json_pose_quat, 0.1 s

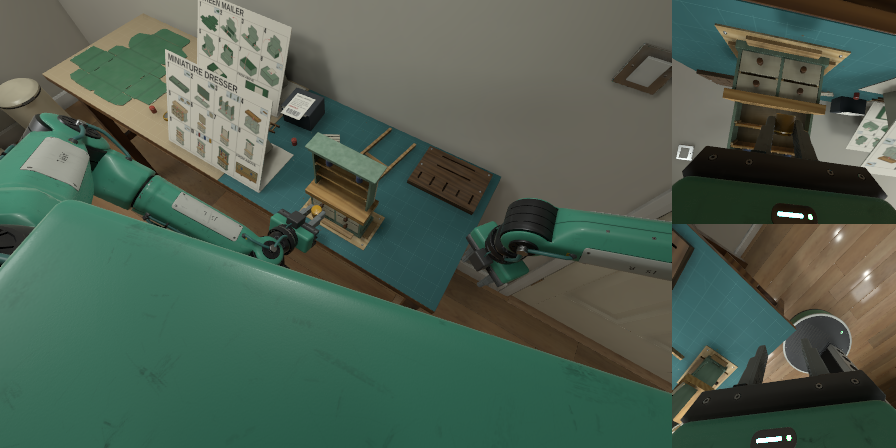R 426 -198 209, 1 0 -100, -77 -64 -1, 50. L 481 199 150, 88 -23 -42, 26 97 0, 26. Base. Camera 116 20 852, 44 15 -89, 32 -95 0
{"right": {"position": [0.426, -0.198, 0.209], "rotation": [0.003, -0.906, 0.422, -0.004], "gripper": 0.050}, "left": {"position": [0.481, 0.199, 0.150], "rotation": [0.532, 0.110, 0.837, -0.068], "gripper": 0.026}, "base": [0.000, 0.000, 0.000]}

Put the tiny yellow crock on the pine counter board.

{"right": {"position": [0.425, -0.197, 0.209]}, "left": {"position": [0.491, 0.180, 0.151], "rotation": [0.533, 0.110, 0.836, -0.068], "gripper": 0.000}}
